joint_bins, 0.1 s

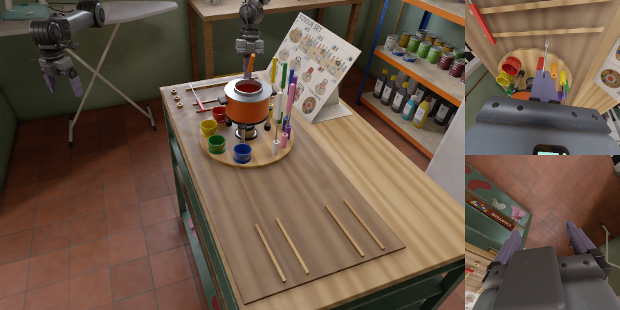R joints 25 -7 -14 79 1 -105 15, 554 -106 123, 0 0 -100, 0 -100 0, 94. L joints 59 104 -95 125 -38 -21 124, 301 498 154, 32 5 -95, -37 93 -7, 2. Torso joints 577. Base. Camera 1387 778 735, -72 -22 -65, -30 95 0

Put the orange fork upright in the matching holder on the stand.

128 128 128 128 128 128 128 255 126 136 119 130 162 124 103 1 128 128 128 128
